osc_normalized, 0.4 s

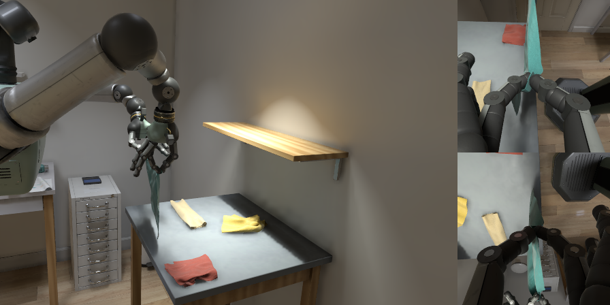R 452 -92 284, -1 12 -99, -100 -6 0, 0, tips 0 -6 145, 23 77 145, 0 7 148, -23 78 145. L 440 130 286, -2 -81 -58, -100 2 0, 0, tips 0 3 143, 23 -78 145, 0 -7 149, -23 -87 141. Base. Camera 227 -1034 560, 42 88 -22, 91 -41 7

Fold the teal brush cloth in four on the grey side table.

[-0.008, 0.002, -0.001, -0.026, 0.000, 0.005, 1.00, 0.000, 0.000, 0.000, 0.000, 0.000, 0.000, 0.000, 0.000, 0.000, 0.000, 0.000, 0.000, -0.009, 0.001, -0.017, -0.009, 0.006, 0.011, 1.00, 0.000, 0.000, 0.000, 0.000, 0.000, 0.000, 0.000, 0.000, 0.000, 0.000, 0.000, 0.000, 0.000, 0.000, 0.000]
